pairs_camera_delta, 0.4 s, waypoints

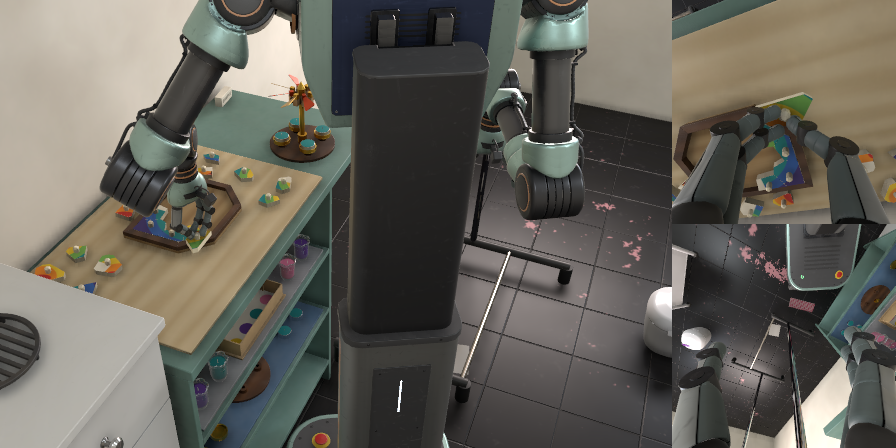R 315 -87 1674, -1 78 63, -99 6 -9, 126, tips 0 -75 146, 12 74 147, -12 74 147. L -306 14 1677, 3 77 64, -66 50 -57, 3, tips 0 11 145, 12 -11 147, -12 -6 146. Base. Camera 1955, 1 -78 -63

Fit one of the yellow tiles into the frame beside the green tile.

R: position x=+0 y=+0 z=+1 rotation rx=+0.0 ry=+0.0 rz=+0.0 | L: position x=+8 y=-46 z=+72 rotation rx=+0.0 ry=+1.6 rz=-0.3 grip=-3 thumb thumb_x=+0 thumb_y=-4 thumb_z=-1 index index_x=+0 index_y=+6 index_z=-2 middle middle_x=+0 middle_y=-1 middle_z=+0 | base forward=+0 left=+0 turn_left=+0.0
